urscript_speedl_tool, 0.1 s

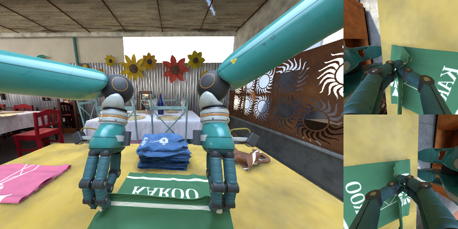R 88 198 183, -3 92 -39, -4 -39 -92, 0, tips 0 -5 146, 12 -1 146, -12 3 146. L -137 203 195, -2 92 -40, 5 40 91, 0, tips 0 0 144, 12 -4 147, -12 -3 147. Base. Head 0 10. Camera 1098, 0 17 98, 100 0 0

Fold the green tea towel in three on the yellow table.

speedl(in_tool([-0.004, -0.071, 0.029, -0.11, 0.00, 0.00]), a=5) # right
rq_move(255) # right
set_thumb([0.000, 0.000, 0.000]) # right
set_index([0.000, 0.000, 0.000]) # right
set_middle([0.000, 0.000, 0.000]) # right
speedl(in_tool([0.002, 0.065, 0.029, 0.12, 0.00, 0.00]), a=5) # left
rq_move(255) # left
set_thumb([0.000, 0.000, 0.000]) # left
set_index([0.000, 0.000, 0.000]) # left
set_middle([0.000, 0.000, 0.000]) # left
set_base([0.000, 0.000, 0.00])
set_head([0.00, 0.00])
